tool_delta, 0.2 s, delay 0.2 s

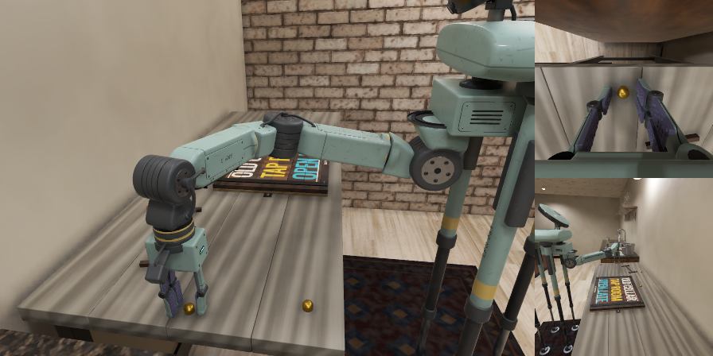R -161 458 461, 0 100 0, -98 0 19, 39. Base. Camera 479, -2 42 91, 100 4 0

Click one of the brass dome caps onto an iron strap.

R500500502500500500475 B500500500
